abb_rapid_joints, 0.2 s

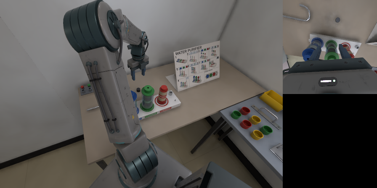R joints 17 25 -44 107 21 57 124, 347 -367 1096, 0 1 -100, -25 -97 -1, 60. Torso joints 601. Base. Head -52 49. Camera -29 89 1610, 40 -52 -75, -79 -61 0
MoveAbsJ [17.1,25.2,-44.4,106.9,21.3,56.8,124.0], vmax, fine, tool0;
g_MoveTo 60.4;
Set_torso [601.2];
Set_base [0.0,0.0,0.0];
Set_head [-52.1,49.0];

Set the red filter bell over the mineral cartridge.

MoveAbsJ [18.6,27.0,-41.2,103.4,21.2,57.6,116.7], vmax, fine, tool0;
Set_head [-52.0,49.0];
